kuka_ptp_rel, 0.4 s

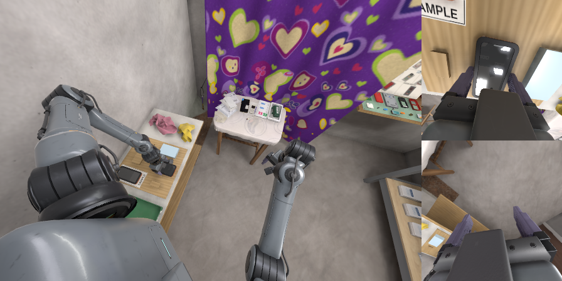R joints 32 -14 -28 79 11 -114 21, 535 19 286, 0 0 -100, 0 -100 0, 94. L joints -18 82 -54 108 -20 -24 -142, 125 459 31, 0 0 -100, 83 56 0, 79. Torso joints 756. Base. Camera 200 51 911, 29 37 -88, 79 -61 0

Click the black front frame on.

L: PTP_REL {A1 -0.15, A2 0.91, A3 0.01, A4 1.01, A5 0.06, A6 -0.09, A7 0.57}
L: GRIP(76.5)
